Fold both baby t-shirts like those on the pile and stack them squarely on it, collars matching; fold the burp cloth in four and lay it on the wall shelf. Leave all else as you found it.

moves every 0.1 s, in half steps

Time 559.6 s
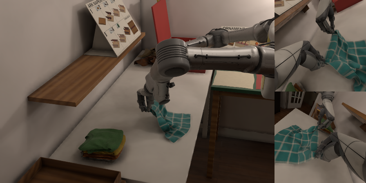C527 R517696621498600495442495419000t518546634i526557635m507555637r489551631e612643682 L503696577498600505544505410000t517456634i527445636m506448635r489449631e525594480

R462538513502492502500t505539478 L460538512500492502500t506460477e489538531
R462538513502494502500t505539478 L460538512500492502500t506460477e490542525
R462538513500494500500t505539478 L462538513502492500500t506460477e492542527
R458534512500494500500t505539478 L460536512502490500500t506460477e492540525
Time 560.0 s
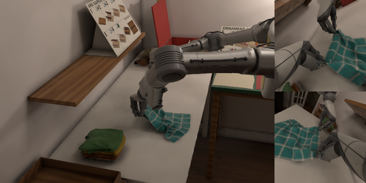C527 R508704624498600495446495416000t518546634i526557635m507555637r489551632e605645675 L494704580498600505549505413000t517456634i527445636m506448635r489449631e523601486

R460538512500494502500t505539478 L460538512500492502500t506460477
R460536514502494502500t505539478 L460536514500492502500t506460477
R466544513502494500500t505539478 L464542513500492502500t506460477
R468542512502492500500t505539478e453512445 L466544511t506460477
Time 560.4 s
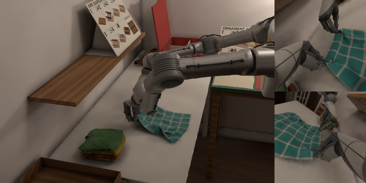C527 R499713626498600495450495414000t518546634i526557635m507555637r489551631e597647665 L486713583498600504553505416000t517456634i527445636m506448635r489449631e522609491

R475544508502492500500t505539478 L475546508500498500500t506460477
R483540506504494501500t505539478 L483540506498500500500t506460477
R492528503504496501500t505539478 L489526505t506460477
R500514500t505539478 L498514502t506460477
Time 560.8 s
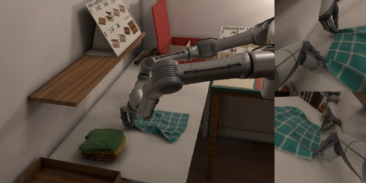C527 R496721628499600496454496411000t518546634i526557635m507555637r489551631e590649656 L482721584498600503553503416000t517456634i527445636m506448635r489449631e522617495

Rt505539478 Lt506460477
R504498501502500500500t505539478 Lt506460477
R504498501t505539478 Lt506460477
Rt505539478 Lt506460477
Rt505539478 Lt505460477
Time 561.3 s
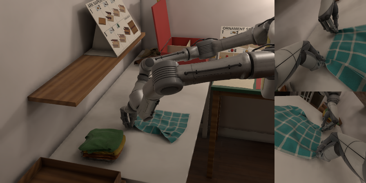C527 R496721627499600497454497411000t518546634i526557635m507555637r489551632e590649655 L482721584498600503553504416000t517456634i527445636m506448635r489449631e522618495

R504498503t503529484i496487493m499491493r500505501 Lt504469484i494519491m500505495r500494501
R505498505t499503496i498505499m500510499r500519502 L502496498t499495496i499496499m501488500r500481502
R505498505500498500500t496480500i500519501m499521499r500527500 Lt496519501i500480500m501479501r500473500
R505498505t496473501i500522501m499519499r500521500 L500496498t496526501i500480500m501475501r500481499
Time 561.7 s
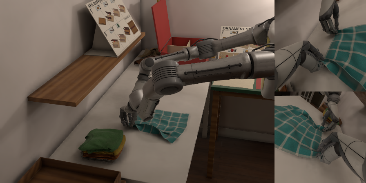C527 R496721628499600497455497411016t516537633i525569635m507569636r489573633e590649655 L482721584498600503554504416015t516463634i526432636m507432635r489427632e522618495

R504498503t496475502i499518501m499518499r500509498 Lt496525501i498480498m500480500
R506498503500498500500t498489500i499507500m500508499r500505499 Lt498510500i499491499m500491500r500495499
R506498503t500498500m500504500r500503499 Lt500502500i499497499r500496500
R505498505i500499500 Li500501500
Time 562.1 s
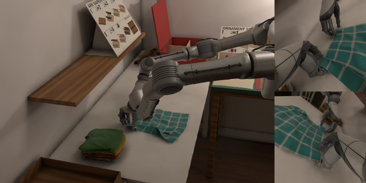C527 R496722629499600497455497411044t514521634i525581635m507581635r489581631e590649655 L482721584498600503554504416045t514480634i525419635m507419636r489420631e522618495

R505498505 L502496498t500499500i500501500m500501500
R505498505500498500500m500499500
R505498505
hold
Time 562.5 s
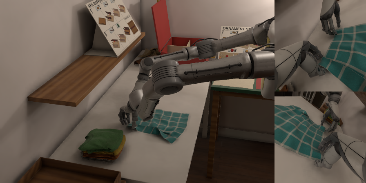C527 R496722630499600497456497410043t514521634i525580635m507580635r489581631e589649655 L482721583498600503554504416043t514479634i525420635m507420636r489419632e522617495

R506498503500498502500
R505498505 L500496498
hold
hold
